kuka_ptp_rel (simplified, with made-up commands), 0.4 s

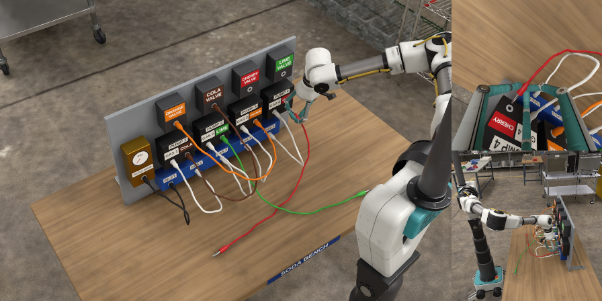R joints 90 59 -113 102 74 -59 -40, 620 -369 155, 22 -1 -97, 3 100 0, 7, tips 0 -18 199, 5 4 197, -6 3 197. Torso joints 469. Base. Camera -272 755 1492, 51 -45 -73, -67 -74 -1

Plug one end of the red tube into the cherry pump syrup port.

PTP_REL {A1 0.32, A2 -2.28, A3 0.79, A4 -3.73, A5 3.74, A6 -1.39, A7 -4.58}
GRIP(17.1)
